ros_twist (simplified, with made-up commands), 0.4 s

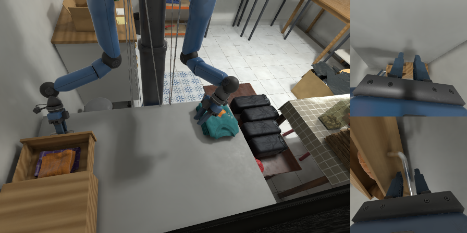R 368 -457 84, 56 8 -82, -82 -10 -57, 30. L 384 217 209, 27 -51 -82, 95 27 15, 27. Base. Camera 854 -11 900, -58 13 -81, 9 99 10

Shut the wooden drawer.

right_twist: {linear: {x: 0.001, y: 0.000, z: -0.001}, angular: {x: 0.00, y: 0.00, z: 0.00}}
right_gripper: {position: 0.022}
left_twist: {linear: {x: 0.000, y: 0.000, z: 0.000}, angular: {x: 0.00, y: 0.00, z: 0.00}}
left_gripper: {position: 0.027}
cmd_vel: {linear: {x: 0.000, y: 0.000}, angular: {z: 0.000}}
